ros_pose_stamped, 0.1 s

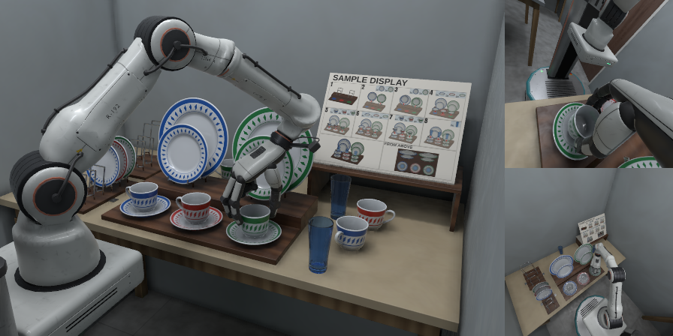R 486 -234 843, 0 -1 -100, -70 71 0, 72, tips 21 18 177, 34 112 178, 9 112 178, -15 60 80, -31 59 72. Base. Camera -469 -672 1367, 85 40 -35, 43 -90 1
pose: {position: {x: 0.4857, y: -0.2342, z: 0.8427}, orientation: {x: 0.380, y: -0.925, z: 0.002, w: 0.002}}
gripper: {position: 0.0724}
thumb: {thumb_x: 0.0211, thumb_y: 0.0184, thumb_z: 0.1766}
index: {index_x: 0.0336, index_y: 0.1122, index_z: 0.1781}
middle: {middle_x: 0.0092, middle_y: 0.1120, middle_z: 0.1781}
ring: {ring_x: -0.0145, ring_y: 0.0603, ring_z: 0.0797}
little: {little_x: -0.0310, little_y: 0.0592, little_z: 0.0721}
base: {forward: 0.0000, left: 0.0000, turn_left: 0.000}

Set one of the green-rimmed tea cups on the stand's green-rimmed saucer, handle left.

pose: {position: {x: 0.4859, y: -0.2343, z: 0.8431}, orientation: {x: 0.380, y: -0.925, z: 0.003, w: 0.000}}
gripper: {position: 0.0742}
thumb: {thumb_x: 0.0212, thumb_y: 0.0181, thumb_z: 0.1765}
index: {index_x: 0.0335, index_y: 0.1129, index_z: 0.1780}
middle: {middle_x: 0.0092, middle_y: 0.1135, middle_z: 0.1781}
ring: {ring_x: -0.0148, ring_y: 0.0607, ring_z: 0.0793}
little: {little_x: -0.0303, little_y: 0.0592, little_z: 0.0720}
